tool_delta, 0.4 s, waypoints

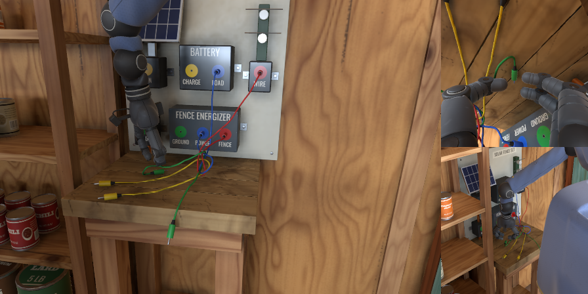R -171 278 783, 16 97 16, -47 -7 88, 24, tips 0 -24 158, 15 22 160, -15 22 160. Camera 1093, 1 29 96, 100 -2 0

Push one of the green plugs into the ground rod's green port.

R500502500499500497501t500500500i500501500m500500500
